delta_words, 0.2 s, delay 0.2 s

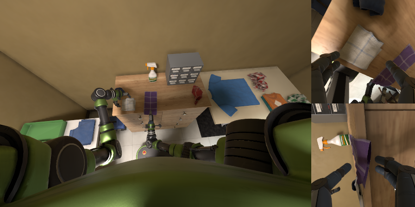R -41 856 331, -5 25 97, 2 97 -25, 50, tips 0 -34 145, 12 33 147, -12 33 146. L -262 759 414, 17 98 13, 78 -22 59, 98, tips 0 58 145, 12 -57 146, -12 -57 147. Base. Camera 1015, 0 89 46, 100 0 0

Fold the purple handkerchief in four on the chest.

R left 1 down 3 away 8 close 9t500504500i500496500m500496500 L right 0 close 1t500500500i500500500m500500500 B500500500
